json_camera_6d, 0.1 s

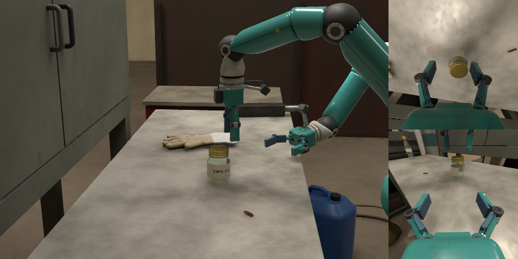R 252 54 1481, -77 26 -57, -63 -21 75, 96. L 103 12 1367, 2 96 28, 13 27 -95, 74. Camera 524, -1 -96 -27
{"right": {"position": [0.252, 0.054, 1.481], "rotation": [-0.080, -0.942, -0.326, -0.628, -0.206, 0.751], "gripper": 0.096}, "left": {"position": [0.103, 0.012, 1.367], "rotation": [0.992, -0.050, 0.119, 0.128, 0.272, -0.954], "gripper": 0.074}}

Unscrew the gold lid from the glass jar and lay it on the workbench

{"right": {"position": [0.252, 0.055, 1.481], "rotation": [-0.080, -0.942, -0.325, -0.628, -0.206, 0.750], "gripper": 0.096}, "left": {"position": [0.077, 0.017, 1.351], "rotation": [0.980, -0.062, 0.187, 0.197, 0.272, -0.942], "gripper": 0.074}}
